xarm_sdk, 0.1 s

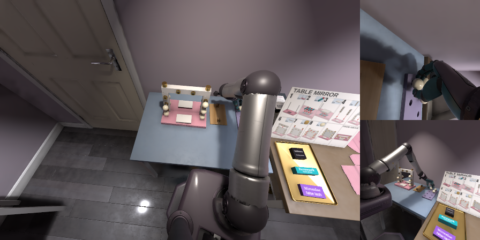R 660 -7 38, -19 -54 -82, 94 -33 0, 29, tips 15 22 125, 24 66 126, 6 66 126, -10 40 66, -21 39 60. Base. Camera 7 179 745, 49 19 -85, 36 -93 0
arm.set_servo_cartesian([660.0, -6.9, 37.8, 179.7, 34.8, 70.5])
arm.set_gripper_position(256)
arm.move_thumb(14.9, 22.0, 124.7)
arm.move_index(23.9, 65.6, 126.1)
arm.move_middle(6.0, 66.2, 126.1)
arm.move_ring(-9.8, 40.0, 65.8)
arm.move_little(-21.4, 38.6, 59.6)
base.move(0.0, 0.0, 0.0)

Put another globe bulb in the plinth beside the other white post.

arm.set_servo_cartesian([659.8, -6.8, 37.6, 179.8, 34.8, 70.6])
arm.set_gripper_position(101)
arm.move_thumb(16.4, 43.4, 119.2)
arm.move_index(22.8, 58.3, 123.5)
arm.move_middle(6.0, 56.6, 122.5)
arm.move_ring(-9.8, 40.5, 63.3)
arm.move_little(-20.4, 39.7, 57.6)
base.move(0.1, 0.1, 0.0)
